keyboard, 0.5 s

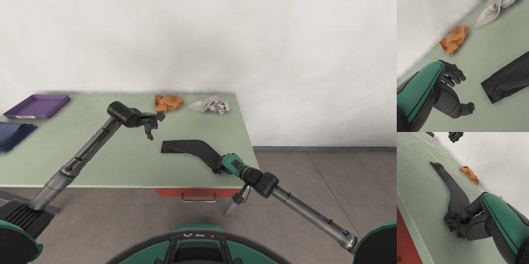R 103 570 288, -25 91 32, -55 -41 73, 0, tips 14 38 124, 22 51 126, 4 52 127, -13 47 122, -28 49 109. L -207 451 401, 0 100 -1, 0 -1 -100, 52, tips 15 -13 124, 21 -80 125, 4 -81 125, -13 -81 121, -28 -83 110. Base. Head 0 46. Camera 1389, 0 75 67, 100 0 0

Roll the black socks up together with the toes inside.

R> a3 r13 w4 k8 l6 L> x1
